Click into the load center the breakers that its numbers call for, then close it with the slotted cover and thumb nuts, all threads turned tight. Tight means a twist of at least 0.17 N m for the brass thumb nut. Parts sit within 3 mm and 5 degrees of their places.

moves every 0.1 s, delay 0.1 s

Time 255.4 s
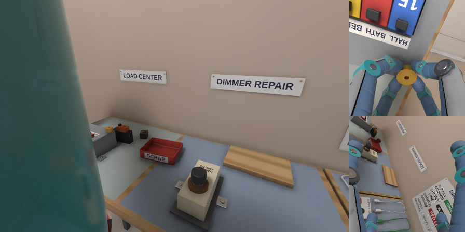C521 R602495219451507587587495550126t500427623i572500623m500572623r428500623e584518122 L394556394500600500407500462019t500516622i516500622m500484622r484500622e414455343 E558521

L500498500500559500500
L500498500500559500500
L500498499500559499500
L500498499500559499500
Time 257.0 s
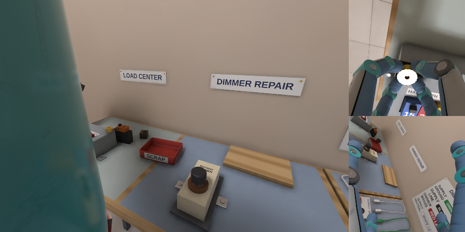C521 R602496219451507587587495550126t500427623i572500623m500572623r428500623e583518122 L394556394499600500585501552019t500516623i516500622m500484622r484500623e414455343 E558521

L500499500500501500500t500487493i483501491m500517490r519501489
L500499500500504500500t500479486i472501481m500528480r530501479
L500498500501508499500t500475482i467501474m500533474r535501472
L499498499501516499500t500475482i467501474m500533474r535501472
L499498499500526500500i467501474r534501472
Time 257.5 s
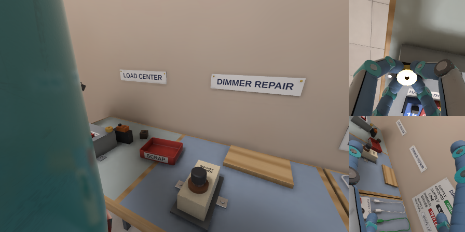C521 R602495219451507587587495550126t500427623i572500623m500572623r428500623e583518122 L394556394500600500591500541017t500515622i515500622m500485622r485500622e414454342 E558521

L499498500500536500500i467501474r534501472
L499498500500543500500
L499498499500546500500
L499498500500548500500
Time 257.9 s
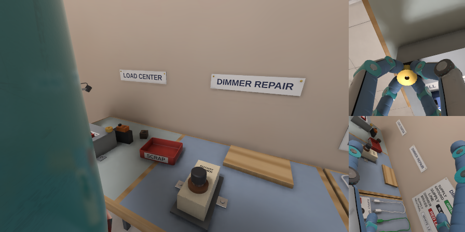C521 R602495219451507587587495550126t500427623i572500623m500572623r428500623e583518122 L395556394500600500599500484017t500515622i515500621m500484622r484500622e414455343 E558521

L499498499500548500500
L499498499500547499500
L499498500500548499500
L499498500500545500500
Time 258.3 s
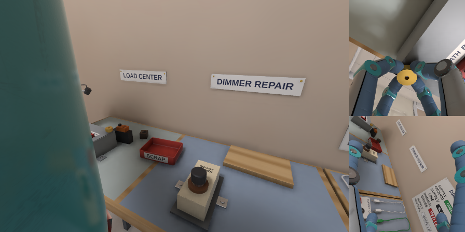C521 R602496219451507587587495550126t500427623i572500623m500572623r428500623e583518122 L395556394500600500566500424017t500515622i515500622m500484622r484500622e413455343 E558521

L499498500500529500500
L497498501500512500500t500478485i469501475m499536472r535501472
hold
hold
